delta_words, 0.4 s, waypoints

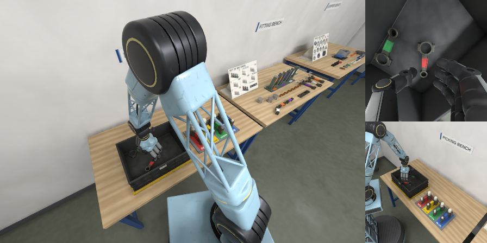R -203 764 431, 2 100 -1, 93 -2 -36, 43, tips 0 -35 176, 30 33 178, 0 32 178, -30 31 178. Base. Camera 1670, 0 73 68, 100 0 0

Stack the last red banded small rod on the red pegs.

R left 4 down 54 near 9 tipaway 1 cw 2 close 11t500509498i500496498m500495499r500495499 B500500500
